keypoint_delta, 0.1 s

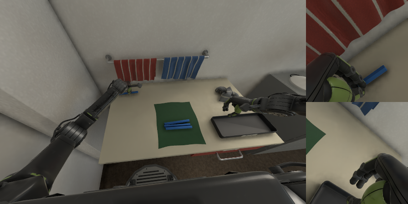R 416 472 317, 0 100 0, -10 0 100, 21, tips 15 29 124, 24 65 126, 6 65 126, -10 40 66, -21 39 60. L -176 538 536, -2 99 15, 12 15 -98, 0, tips 15 -43 124, 23 -52 125, 6 -50 125, -10 -40 64, -21 -39 58. Base. Head -6 50. Camera 1357, 0 77 64, 100 0 0

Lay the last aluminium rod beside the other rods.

R500500500500500496500500505t500500500i500500500m500500499r500500500l500500500 L500500501t500495498i500502498m500502499r500500499l501500499 B500500500 E500500
